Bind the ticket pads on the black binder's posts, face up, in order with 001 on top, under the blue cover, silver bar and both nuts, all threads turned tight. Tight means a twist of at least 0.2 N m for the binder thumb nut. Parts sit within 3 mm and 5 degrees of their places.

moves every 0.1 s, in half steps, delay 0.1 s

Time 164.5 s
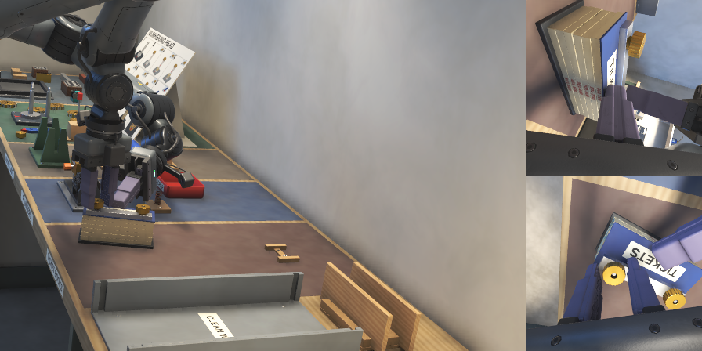C516 R440625601500600500561500579031e459511544 L448627611476534409491406468000e397567705

R500500500500392500500
R500500500500404500500
R498500500500426500500
R498500500500452500500
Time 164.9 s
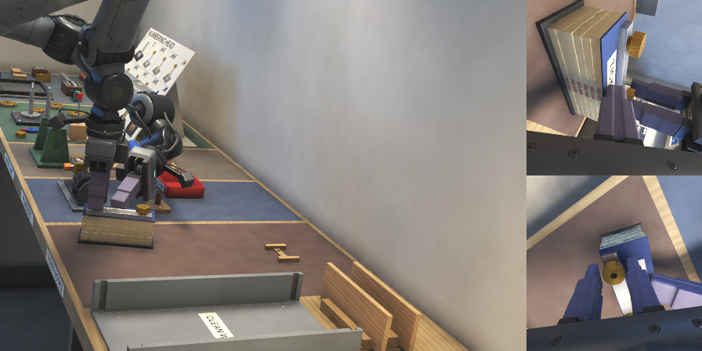C516 R441625601500600500490500599031e457508545 L448627611476533409491406468000e397567705

hold
R500500500500496500500
hold
hold
R500500500500500500469
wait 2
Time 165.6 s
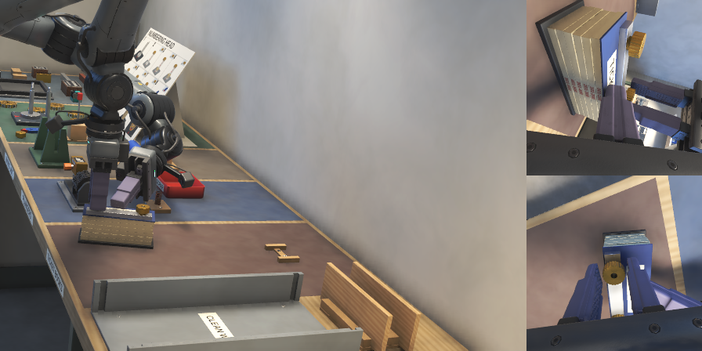C516 R441625601500600500475500597031e457507546 L448627611476534409491406468000e397567705

hold
hold
hold
R498500500500526500500e500498502
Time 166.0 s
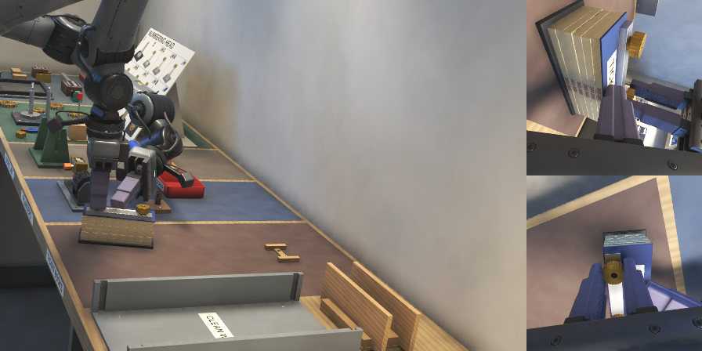C516 R441625601500600500475500597023e457507546 L448627611476534409491406468000e397567705

R498500500500570500500
R498500500500598500500
R498500500500606500500e508516492
R498500500500608500500
